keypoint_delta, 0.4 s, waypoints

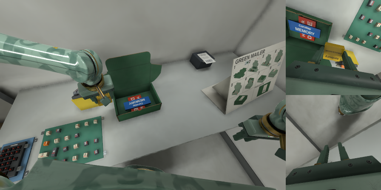R 393 452 117, 0 100 0, -100 0 9, 30. L -170 395 269, -7 98 17, -92 0 -38, 57. Base. Head 6 54. Camera 559, 0 81 59, 100 0 0

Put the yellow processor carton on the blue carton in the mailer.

R501500500499501500499501500 L621541538512500509497499492 B500500500
